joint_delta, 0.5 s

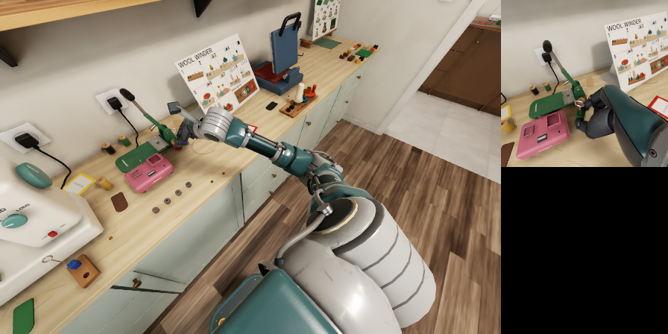R joints 29 45 -25 116 32 -67 85, 599 -159 144, 36 57 -74, 85 -52 0, 3, tips 19 34 124, 19 60 126, 7 45 62, -10 43 56, -22 41 51. Torso joints 681. Base. Camera 109 -53 574, 45 -40 -80, -66 -75 0

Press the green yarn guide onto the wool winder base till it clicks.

R500500500502499499501497t503519493i500481492m500499501r500499500l500500500 B545443324
